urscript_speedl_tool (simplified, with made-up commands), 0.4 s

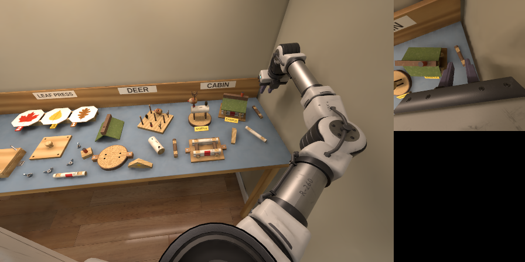R 326 437 676, 7 91 40, 100 -7 -1, 26. Base. Camera 601, 0 73 69, 100 0 0

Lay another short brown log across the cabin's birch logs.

speedl(in_tool([-0.034, -0.012, 0.189, 0.16, 0.05, -0.44]), a=5)
rq_move(194)
set_base([0.000, 0.000, 0.000])
